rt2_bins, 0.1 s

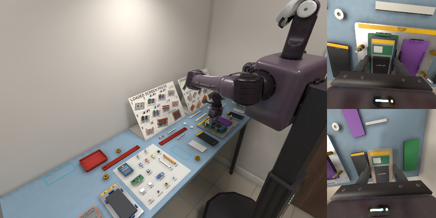R 453 -396 91, 0 0 -100, 14 -99 0, 64. L 412 -52 45, 0 0 -100, 20 -98 0, 72. Base. Camera -253 808 774, 72 -47 -51, -55 -84 -1

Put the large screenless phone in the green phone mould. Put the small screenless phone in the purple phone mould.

0 128 128 128 128 128 128 127 128 128 128 128 128 128 108 128 128 128
